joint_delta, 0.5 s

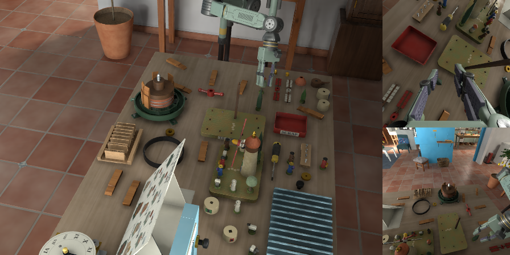R joints 30 108 -84 91 -97 80 32, 850 172 175, 49 2 -87, 47 -85 24, 36. Torso joints 612. Base. Camera 2412 197 1251, -73 -16 -66, -24 97 2

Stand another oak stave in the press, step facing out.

R350437488392576494325500 B500500500
